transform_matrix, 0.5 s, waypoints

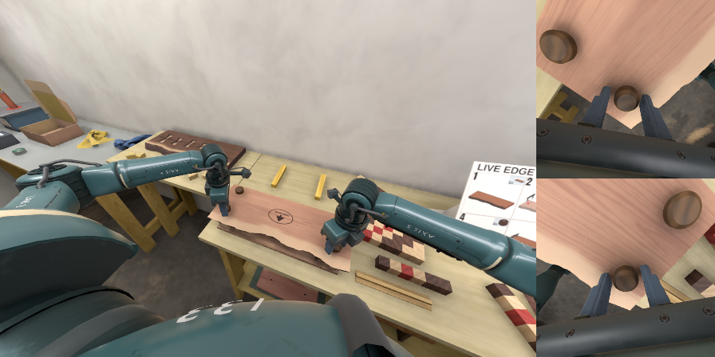R 421 -51 91, 0 0 -100, 74 -67 0, 42. L 423 320 93, 0 1 -100, -88 -47 0, 42. Base. Camera 107 32 577, 70 28 -66, 38 -93 0
right matrix: 0.673 0.740 -0.002 0.421 0.740 -0.673 -0.005 -0.051 -0.005 0.002 -1.000 0.091; gripper: 0.042
left matrix: 0.466 -0.885 0.000 0.423 -0.885 -0.466 0.010 0.320 -0.009 -0.005 -1.000 0.093; gripper: 0.042
base: 0.000 0.000 0.000

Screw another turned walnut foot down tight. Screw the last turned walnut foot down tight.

right matrix: -0.298 0.954 0.001 0.421 0.954 0.298 -0.004 -0.052 -0.004 -0.001 -1.000 0.091
left matrix: 0.999 -0.046 0.000 0.422 -0.046 -0.999 0.014 0.319 0.000 -0.014 -1.000 0.093
